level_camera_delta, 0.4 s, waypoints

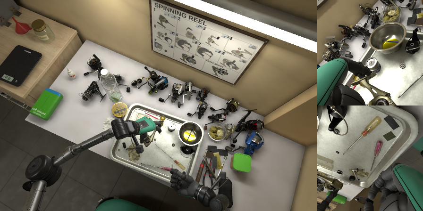R 52 888 61, -81 -12 58, -18 98 -4, 1, tips 18 34 107, 19 55 109, 7 45 63, -10 43 56, -22 42 51. L -36 932 215, 6 99 -15, -81 -4 -58, 82, tips 16 0 126, 23 -96 126, 6 -98 125, -10 -42 56, -22 -41 51. Base. Camera 1039, 0 93 36, 100 0 0

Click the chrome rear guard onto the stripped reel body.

R500500500500500500499t500506497i502494497m500500500r500500500l500500500 L484469494498466494485t502461499i499521501m500522499r500500501l501501501
